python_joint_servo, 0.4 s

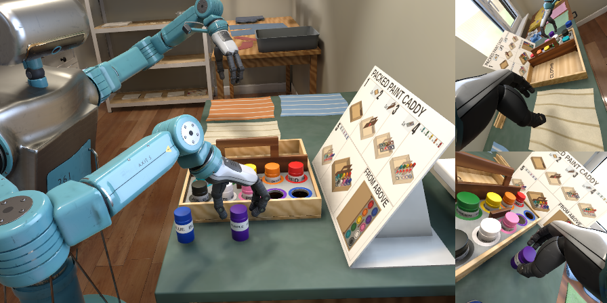R joints 106 40 -83 107 68 -67 49, 592 -98 66, -4 9 -99, 92 39 0, 47, tips 15 16 124, 21 78 125, 4 78 125. L joints 128 82 -80 95 114 -87 -27, 493 412 204, 0 0 -100, -68 73 0, 54, tips 15 -12 124, 22 -81 126, 4 -81 126. Torso joints 136. Base. Camera 719 -767 518, -19 89 -42, 98 17 -7
right.servo_j([1.844, 0.705, -1.440, 1.874, 1.180, -1.164, 0.862])
right.gripper.move(0.047)
right.move_thumb(0.015, 0.016, 0.124)
right.move_index(0.021, 0.078, 0.125)
right.move_middle(0.004, 0.078, 0.125)
left.servo_j([2.229, 1.429, -1.402, 1.666, 1.996, -1.514, -0.473])
left.gripper.move(0.054)
left.move_thumb(0.015, -0.012, 0.124)
left.move_index(0.022, -0.081, 0.126)
left.move_middle(0.004, -0.081, 0.126)
torso.move(0.136)
base.move(0.000, 0.000, 0.000)

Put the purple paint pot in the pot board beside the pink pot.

right.servo_j([1.847, 0.706, -1.441, 1.874, 1.183, -1.162, 0.861])
right.gripper.move(0.037)
right.move_thumb(0.015, 0.021, 0.124)
right.move_index(0.021, 0.073, 0.125)
right.move_middle(0.005, 0.073, 0.125)
left.move_index(0.022, -0.080, 0.126)
